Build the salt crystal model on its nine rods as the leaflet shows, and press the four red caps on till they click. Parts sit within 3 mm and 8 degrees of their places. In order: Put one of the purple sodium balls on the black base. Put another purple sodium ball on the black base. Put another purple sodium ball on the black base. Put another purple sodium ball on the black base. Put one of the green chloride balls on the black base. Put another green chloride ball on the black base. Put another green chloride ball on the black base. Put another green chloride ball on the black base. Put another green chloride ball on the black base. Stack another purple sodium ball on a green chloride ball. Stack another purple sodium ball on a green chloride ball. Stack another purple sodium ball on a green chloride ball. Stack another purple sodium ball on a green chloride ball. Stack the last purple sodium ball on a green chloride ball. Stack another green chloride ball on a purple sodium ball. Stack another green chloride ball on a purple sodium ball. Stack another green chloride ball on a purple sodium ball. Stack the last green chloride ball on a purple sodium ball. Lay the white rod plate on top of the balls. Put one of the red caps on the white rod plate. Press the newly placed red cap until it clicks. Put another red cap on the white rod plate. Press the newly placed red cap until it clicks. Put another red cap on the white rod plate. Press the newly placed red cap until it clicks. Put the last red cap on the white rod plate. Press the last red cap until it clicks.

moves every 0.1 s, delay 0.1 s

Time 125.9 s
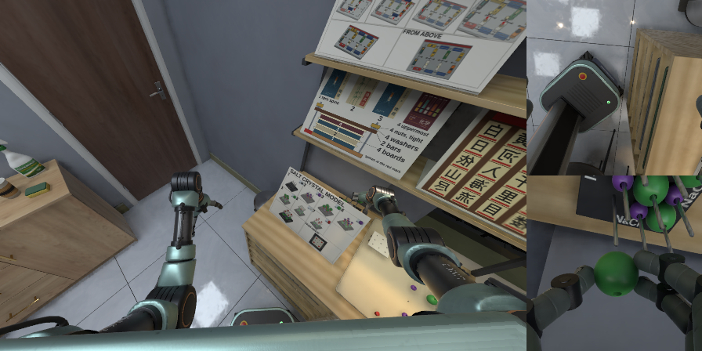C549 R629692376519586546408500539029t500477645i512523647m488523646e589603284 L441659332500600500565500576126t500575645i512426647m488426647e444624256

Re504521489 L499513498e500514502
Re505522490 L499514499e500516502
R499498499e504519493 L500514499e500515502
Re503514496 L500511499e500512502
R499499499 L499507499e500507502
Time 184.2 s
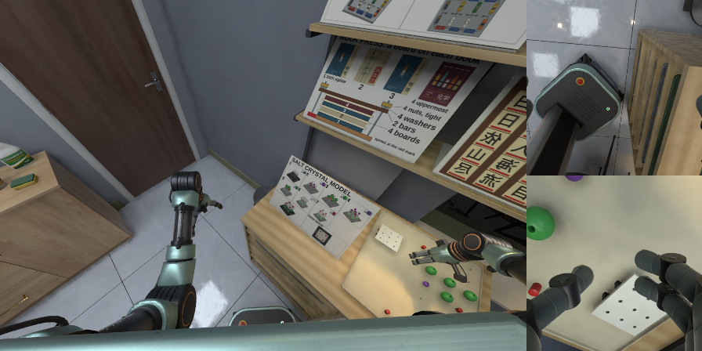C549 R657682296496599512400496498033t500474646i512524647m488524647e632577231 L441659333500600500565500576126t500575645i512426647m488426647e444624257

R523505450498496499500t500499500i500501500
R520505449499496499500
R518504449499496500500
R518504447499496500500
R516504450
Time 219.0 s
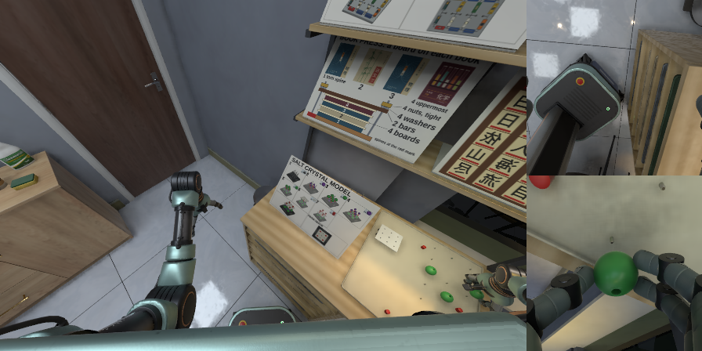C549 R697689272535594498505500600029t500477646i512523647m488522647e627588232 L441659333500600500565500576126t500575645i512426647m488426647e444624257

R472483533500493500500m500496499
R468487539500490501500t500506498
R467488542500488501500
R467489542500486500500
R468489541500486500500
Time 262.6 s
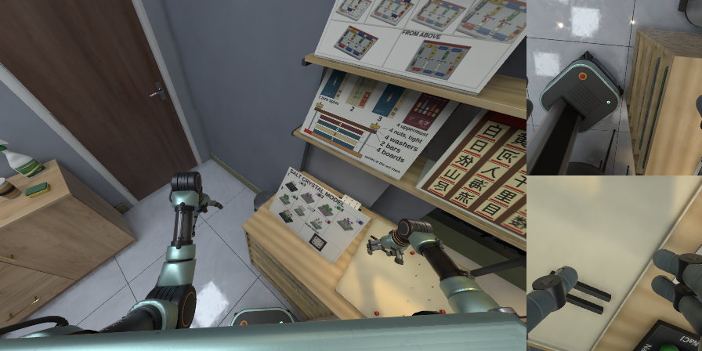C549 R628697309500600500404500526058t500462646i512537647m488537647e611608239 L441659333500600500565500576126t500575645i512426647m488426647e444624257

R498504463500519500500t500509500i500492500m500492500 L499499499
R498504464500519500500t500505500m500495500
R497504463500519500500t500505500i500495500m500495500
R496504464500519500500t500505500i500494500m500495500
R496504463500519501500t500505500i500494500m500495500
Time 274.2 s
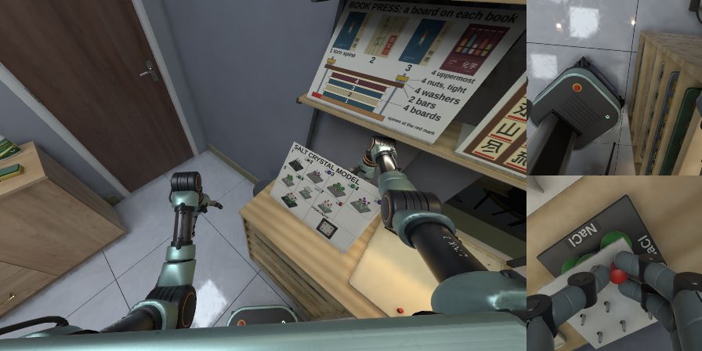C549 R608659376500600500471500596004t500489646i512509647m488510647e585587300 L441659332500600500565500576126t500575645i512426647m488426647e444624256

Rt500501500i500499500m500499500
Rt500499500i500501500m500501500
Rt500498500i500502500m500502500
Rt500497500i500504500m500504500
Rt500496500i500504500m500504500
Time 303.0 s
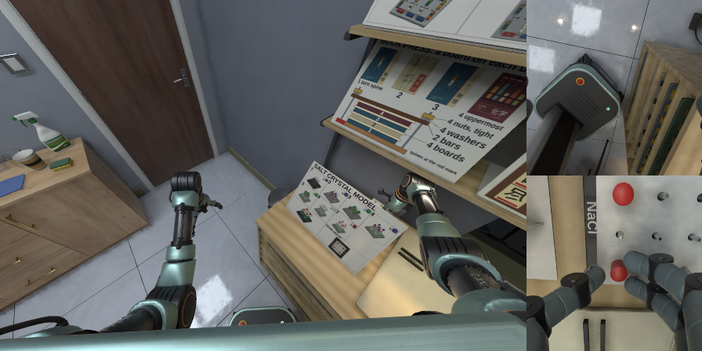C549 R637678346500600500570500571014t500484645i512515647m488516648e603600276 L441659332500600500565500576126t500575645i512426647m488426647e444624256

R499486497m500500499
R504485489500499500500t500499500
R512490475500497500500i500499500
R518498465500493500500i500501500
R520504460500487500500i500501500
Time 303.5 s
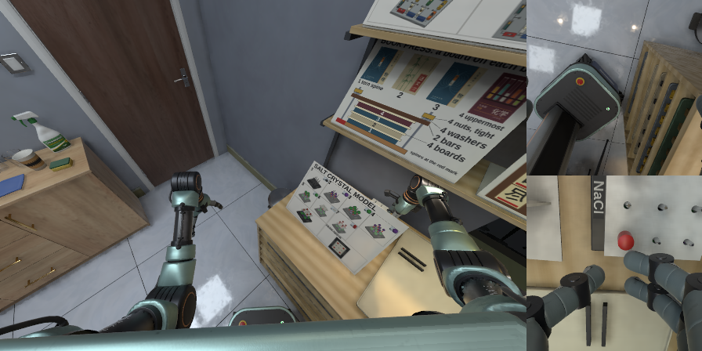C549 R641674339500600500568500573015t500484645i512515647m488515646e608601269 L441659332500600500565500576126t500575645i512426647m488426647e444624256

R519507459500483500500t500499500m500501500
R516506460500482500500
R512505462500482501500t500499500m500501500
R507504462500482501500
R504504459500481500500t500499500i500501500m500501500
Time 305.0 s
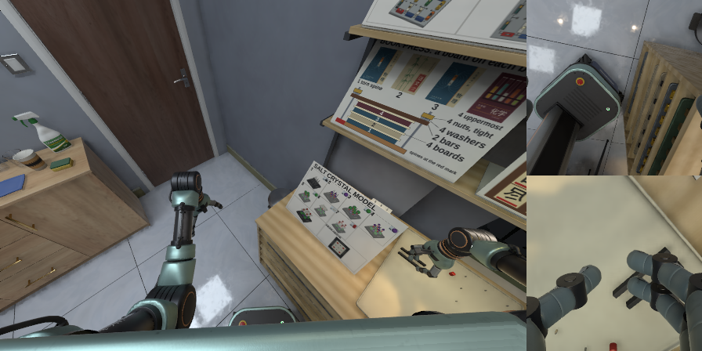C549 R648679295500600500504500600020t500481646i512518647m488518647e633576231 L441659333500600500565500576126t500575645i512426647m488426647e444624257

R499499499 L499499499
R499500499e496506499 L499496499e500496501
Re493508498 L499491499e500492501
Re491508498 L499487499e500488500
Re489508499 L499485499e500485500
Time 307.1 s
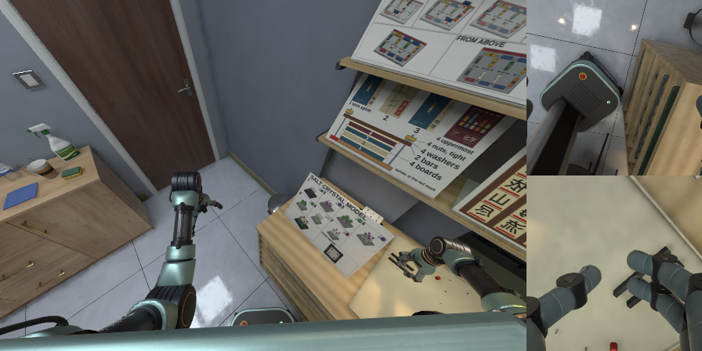C549 R648700295500600500504500600020t500481646i512518647m488518647e619599233 L441659333500600500565500576126t500575645i512426647m488426647e444624257

R493499481500491499500
R490499474500488500500t500499500i500501500m500501500
R487499468500485500500
R486499464500482500500t500499500i500501500m500501500
R484500462500481501500
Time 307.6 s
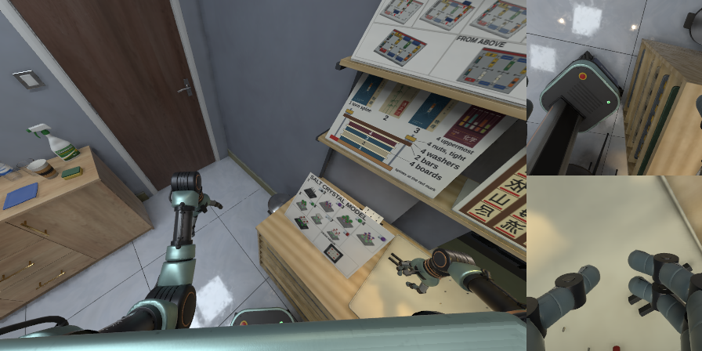C549 R644700284501600500486500599022t500480646i512519647m488519647e623593224 L441659333500600500565500576126t500575645i512426647m488426647e444624257

R483501462500481501500t500499500i500501500m500501500
R483502464500482500500
R482503464500482500500t500499500i500501500m500501500
R481504463500481500500
R480506463500481501500
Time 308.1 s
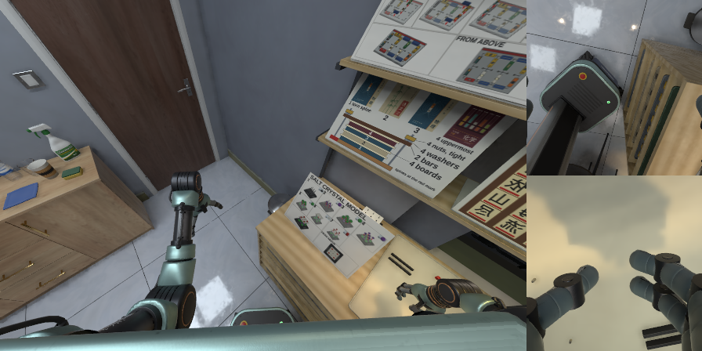C549 R635701265501600500452500588024t500479646i512520647m488520647e627581214 L441659333500600500565500576126t500575645i512426647m488426647e444624257

R478508461500483501500
R477510460500486500500
R479512465500491500500
R484513474
R491515484500499500500
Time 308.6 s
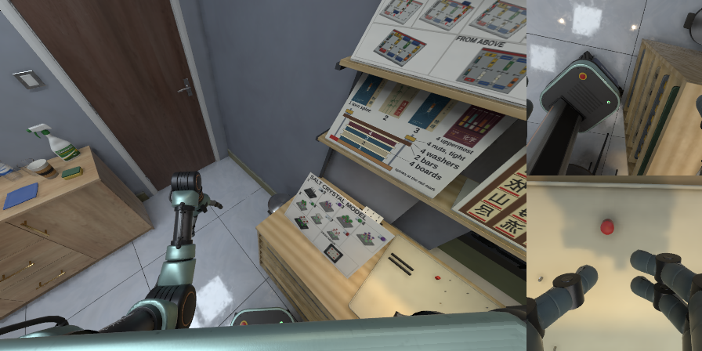C549 R624707245500600501429500571025t500478646i512521647m488521647e623580202 L441659333500600500565500576126t500575645i512426647m488426647e444624257

R495515492
R498508497
R499502499
hold
R499499499
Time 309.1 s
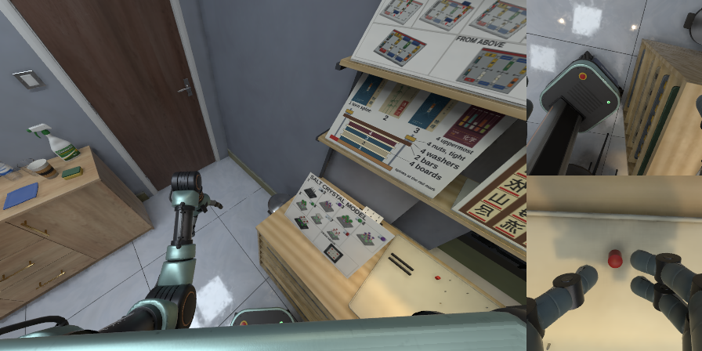C549 R622712240500600500429500570025t500478646i512521647m488521647e617586198 L441659333500600500565500576126t500575645i512426647m488426647e444624257

R499500499t500501500i500499500m500499500
R500506498t500504499i500496499m500497499
R501512497t500504500i500496500m500496500
R500515498t500505500i500495500m500495500
R499514499t500501500i500499500m500499500
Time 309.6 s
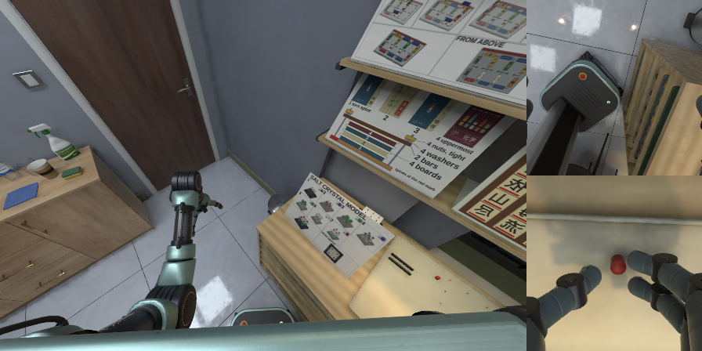C549 R622716240500600500429500570019t500482645i512517647m488518646e614590198 L441659333500600500565500576126t500575645i512426647m488426647e444624257

R499508499t500504499i500496499m500497499
Rt500501500i500499500m500499500
Rt500504499i500497499m500497499
Rt500502501i500498501m500498501
Rt500504500i500496500m500496500
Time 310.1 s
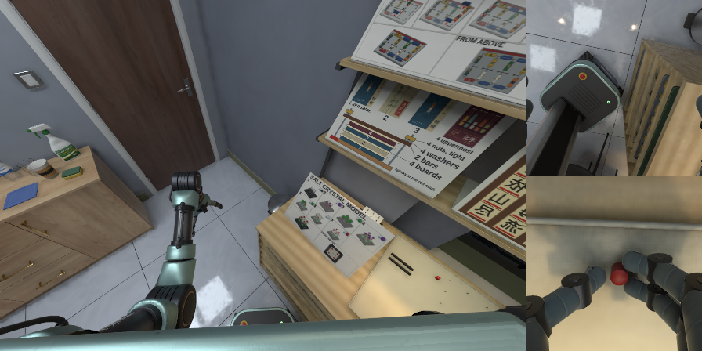C549 R622720240500600500429500570011t500486645i512514646m488514646e611594198 L441659333500600500565500576126t500575645i512426647m488426647e444624257

Rt500504501i500496501
Rt500505500i500495500m500495500
Rt500499500i500495500m500498500
Rt500502499i500498499
Rt500505497i500497498m500498498
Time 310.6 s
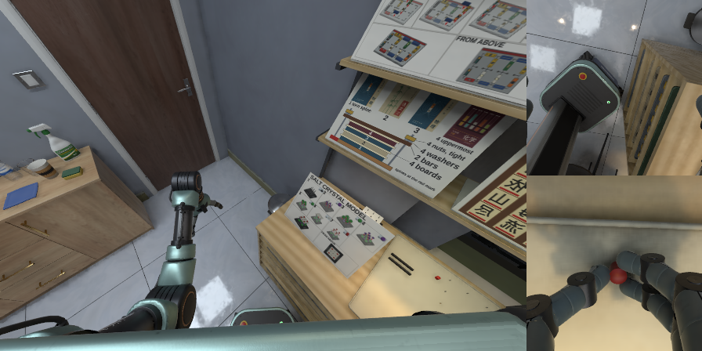C549 R622719240500600500429500570006t500488646i512510647m488511647e611594198 L441659333500600500565500576126t500575645i512426647m488426647e444624257

R499497499
R499493500t500505498m500498499
R500485499t500504499
R500478501m500497499
R501477511
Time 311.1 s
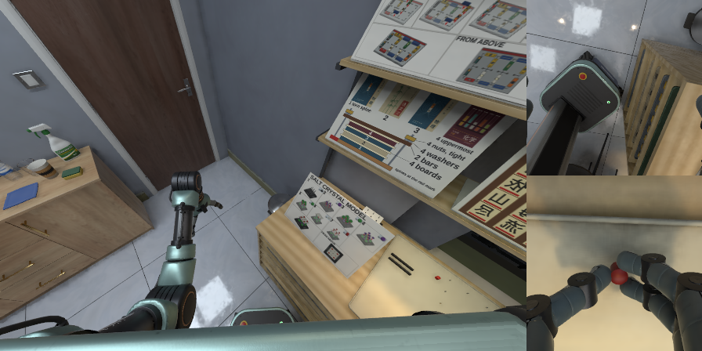C549 R622715240500600500429500570004t500490645i512510647m488512646e614591198 L441659333500600500565500576126t500575645i512426647m488426647e444624257

R503481522
R506486535i500496499
R508490546
R510492551t500504499m500496499
R511492550
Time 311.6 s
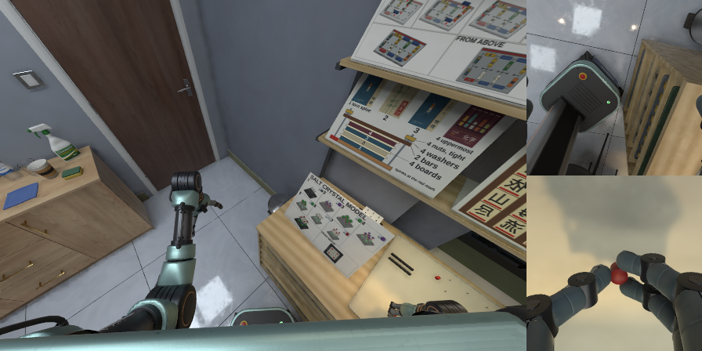C549 R626707257500600500429500570004t500489645i512510647m488511646e621586205 L441659333500600500565500576126t500575645i512426647m488426647e444624257

R512492548
R513491547
R514491548
R515491548500500499500
R516490548
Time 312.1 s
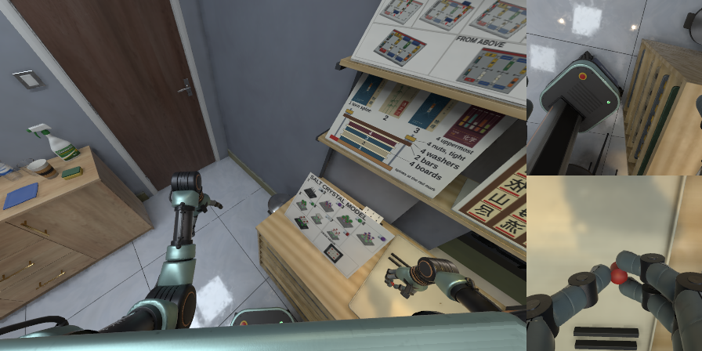C549 R633703285500600500429500570004t500489646i512510647m488511646e619596220 L441659333500600500565500576126t500575645i512426647m488426647e444624257

R517489546
R518490546
R517490546
R514491541
R511492535
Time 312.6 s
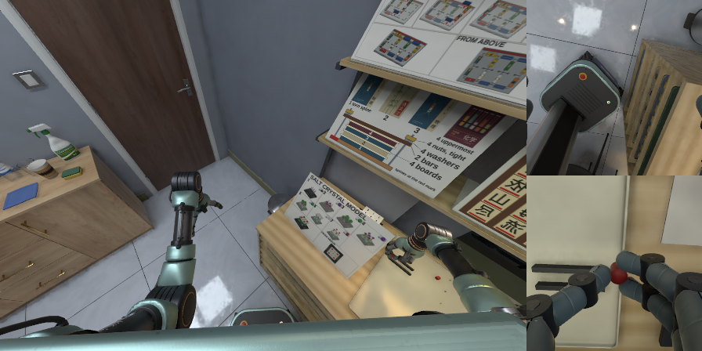C549 R643699310500600500429500570004t500489646i512510647m488511646e614605242 L441659333500600500565500576126t500575645i512426647m488426647e444624257

R507494524
R503495516
R501496507
hold
hold
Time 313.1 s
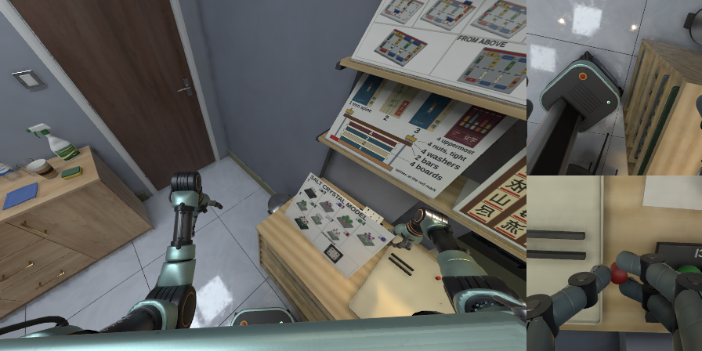C549 R646697320500600500429500570004t500489646i512510647m488511646e610605257 L441659332500600500565500576126t500575645i512426647m488426647e444624256

R499499499
hold
R499498500
L499501499
L499502499
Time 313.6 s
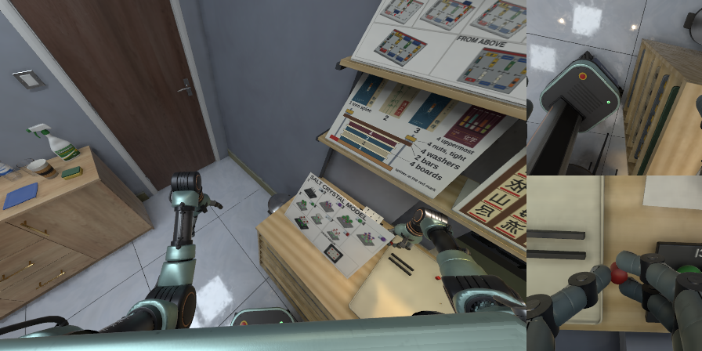C549 R646697320500600500429500570004t500489646i512510647m488511646e610605257 L441659333500600500565500576126t500575645i512426647m488426647e444624257

Re503504497 L499504499e500505501
Re505507495 L499507499e500509502
Re505508494 L499509499e500511501
R500497499e506508494 L499510499e500511501
Re507509494 L499512499e500513501
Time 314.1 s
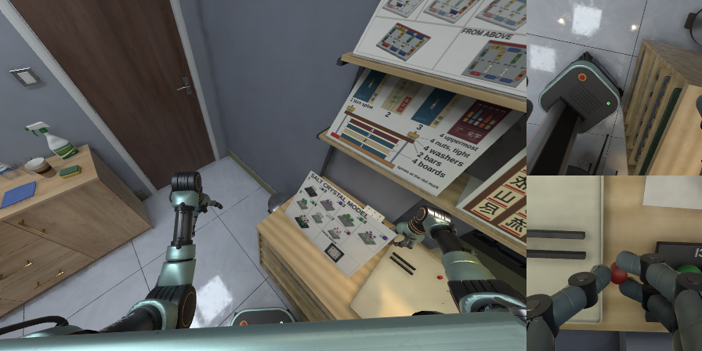C549 R646693320500600500429500570004t500489646i512510647m488511646e611604255 L441659333500600500565500576126t500575645i512426647m488426647e444623257

Re507510494 L499514498e500515501
Re508511493 L499516499e500517501
Re509511493 L499517499e500518501
Re509511493 L499518499e500519501
Re510511494 L499519499e500520501
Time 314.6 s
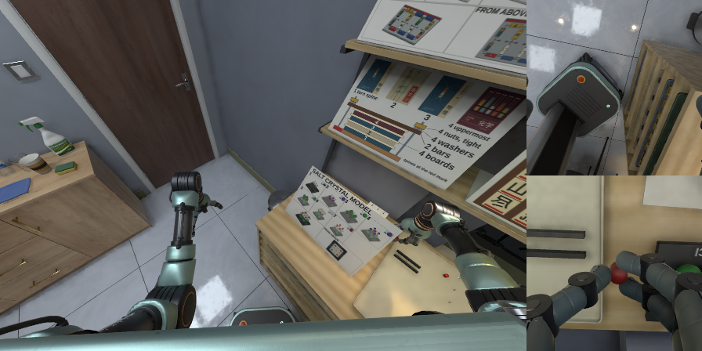C549 R646684321501600500429500570004t500489646i512510647m488511646e616600251 L441659333500600500565500576126t500575645i512426647m488426647e444623257

R499498499e510511494 L499520499e500520501
Re510510495 L499520499e500520501
Rt500505498i500497499m500497499e510510496 L499522499e500521500
Re510509496 L499522499e500521500
Re509508497 L499521499e500520500
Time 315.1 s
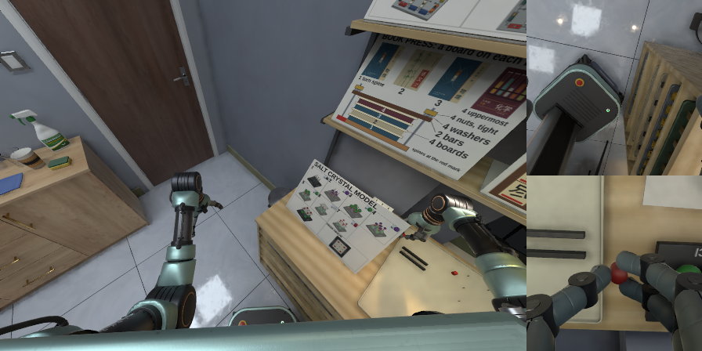C549 R646672320500600500429500570004t500490646i512510647m488511646e621594247 L441659333500600500565500576126t500575645i512426647m488426647e444623257

Re509508497 L499521499e500520500
Re509507497 L499521499e500520500
Re509506498 L499520499e500520500
Re509506498 L499520499e500520500
R499499499e508505498 L499518499e500520501
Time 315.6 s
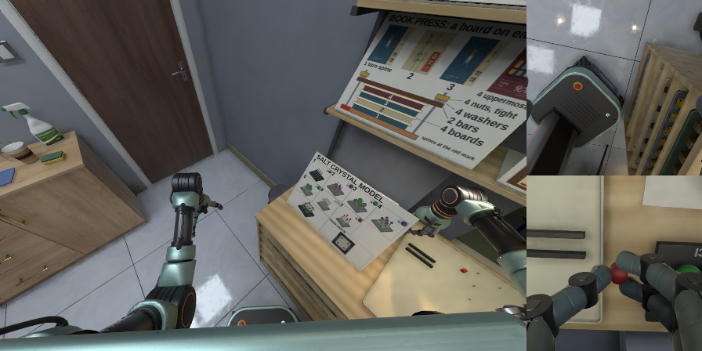C549 R646661321501600500429500570004t500490646i512510647m488511646e627587245 L441660333500600500565500576126t500575645i512426647m488426647e444623256

Re508505499 L499517499e500520501
Re508504499 L499515499e500520502
Re507502499 L499514499e501518502
R499499498e506502500 L499512499e501514501
R499499498e504502500 L499510499e500511501
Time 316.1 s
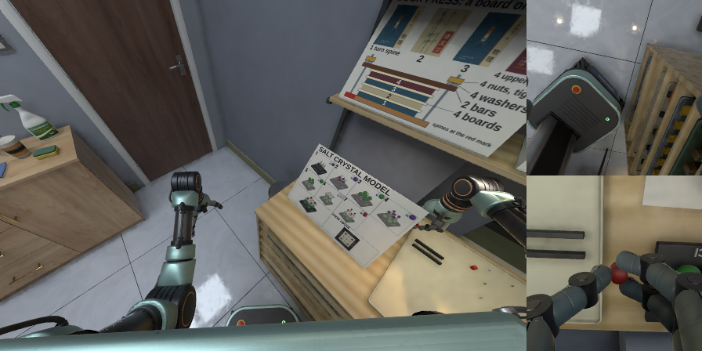C549 R646651321501600500429500570004t500490646i512510647m488511646e632577243 L441659333500600500565500576126t500575645i512426647m488426647e444623257

Re503502500 L499509499e500509501
L499507499e500507501
L499505499e501504500
Le501502500
hold
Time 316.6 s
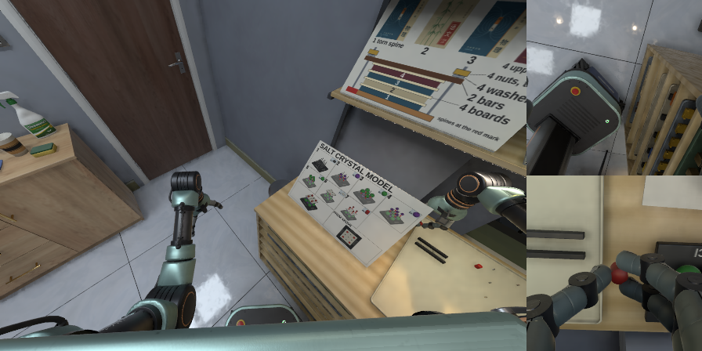C549 R646647321500600500429500570004t500490646i512510647m488511646e634573243 L441659333500600500565500576126t500575645i512426647m488426647e444624257

hold
R501499505
R503498512
R504496522
R505495531500500500500
R504495538
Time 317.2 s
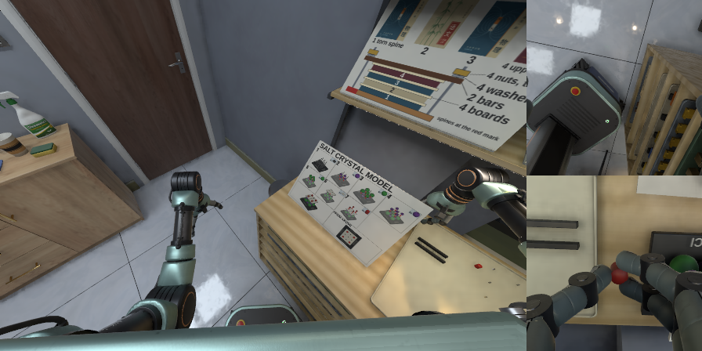C549 R648646326500600500429500570004t500490646i512510647m488511646e629582249 L441659333500600500565500576126t500575645i512426647m488426647e444624257

R503494542
R501495544
R500496542
R500498533
R500500522
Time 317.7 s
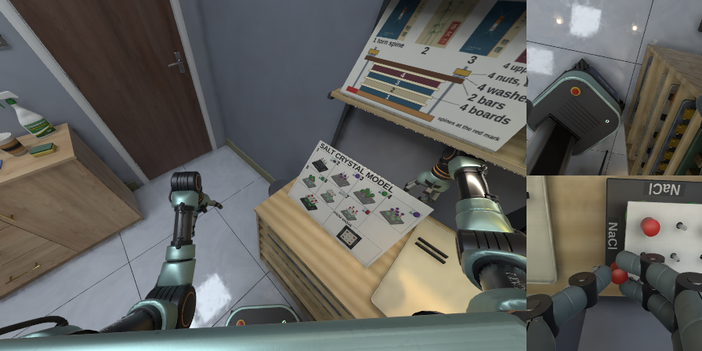C549 R650644348499600500429499570004t500490646i512510647m488511646e613588278 L441659333500600500565500576126t500575645i512426647m488426647e444624256

R500500510
R500499503
hold
hold
R499502499
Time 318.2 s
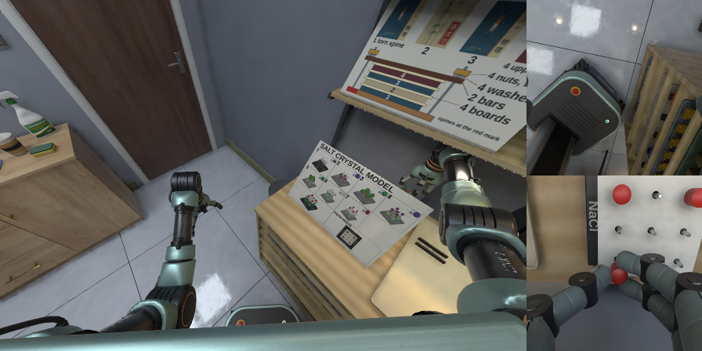C549 R650645355500600500429500570004t500490646i512510647m488511646e608583287 L441659332500600500565500576126t500575645i512426647m488426647e444624256

R499505499
R500506499
R500506498
R499505498
R499505498
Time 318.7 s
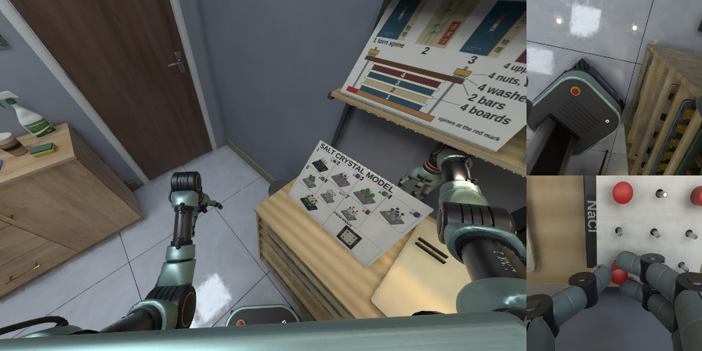C549 R650648355500600500429500570004t500490646i512510647m488511646e608583288 L441659332500600500565500576126t500575645i512426647m488426647e444624256

hold
Rt500504498i500498499m500498499
Rt500501500i500499500m500499500
Rt500499500i500501500m500501500
Rt500497500i500502500m500502500
